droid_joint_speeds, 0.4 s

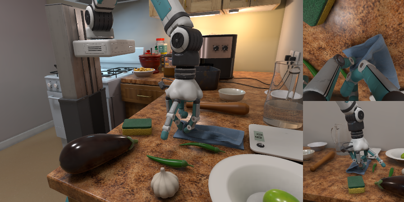R joints 37 55 86 -7 36 -32, 539 -377 34, 0 -9 -100, 100 2 0, 5, tips 0 -4 144, -20 7 93, 7 12 148, -8 12 147, -111 -36 130. Torso joints 852. Camera 596 -879 285, -28 91 -31, 96 28 -3

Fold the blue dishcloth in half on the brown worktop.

[0.02, 0.03, -0.02, 0.01, -0.01, -0.09, 1.00, 0.000, 0.000, 0.000, 0.000, 0.000, 0.000, 0.000, 0.000, 0.000, 0.000, 0.000, 0.000, 0.000, 0.000, 0.000, 0.000]
